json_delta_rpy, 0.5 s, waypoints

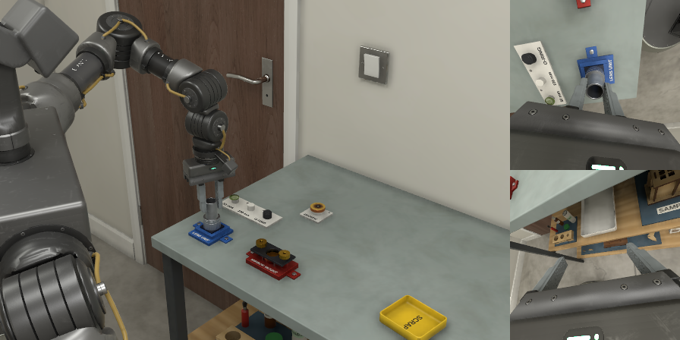R 468 -124 768, 47 57 -67, 54 -79 -29, 110. L 456 382 900, 0 0 -100, -100 -7 0, 29. Base. Camera 74 -933 1699, 31 83 -46, 93 -36 -2

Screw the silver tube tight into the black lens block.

{"right": {"position": {"x": 0.2, "y": 0.0, "z": -0.1}}, "left": {"position": {"x": 0.1, "y": 0.2, "z": 1.7}, "rotation": {"roll": 0.0, "pitch": 0.0, "yaw": 1.5}, "grip": 0.39}, "base": {"forward": 0.1, "left": 0.0, "turn_left": 0.0}}
